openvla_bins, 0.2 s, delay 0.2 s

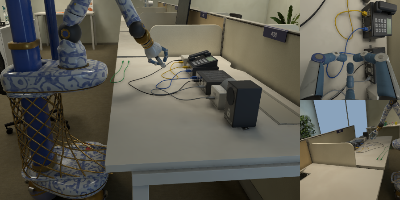R 69 -189 1374, 51 53 68, 83 -11 -54, 17, tips 0 -16 133, 14 8 132, -14 9 133. Base. Camera 1195, 0 -93 -37

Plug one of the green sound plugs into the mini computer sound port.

110 116 159 126 112 123 31 128 128 128 128 128 128 128 128 128 128 128 128
